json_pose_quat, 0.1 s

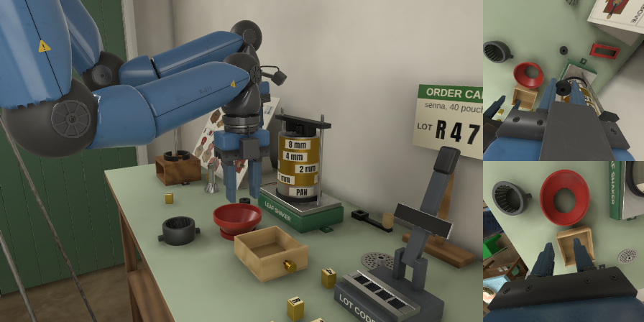R 438 -85 123, 0 -1 -100, 100 -10 0, 38. L 556 87 199, 5 -2 -100, 98 21 5, 29. Base. Camera 147 -641 361, 45 85 -27, 88 -47 -2
{"right": {"position": [0.438, -0.085, 0.123], "rotation": [0.003, 0.740, 0.673, -0.002], "gripper": 0.038}, "left": {"position": [0.556, 0.087, 0.199], "rotation": [0.025, 0.627, 0.779, 0.009], "gripper": 0.029}, "base": [0.000, 0.000, 0.000]}

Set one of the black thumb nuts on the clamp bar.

{"left": {"position": [0.562, 0.050, 0.234], "rotation": [0.029, 0.560, 0.828, 0.012], "gripper": 0.001}}
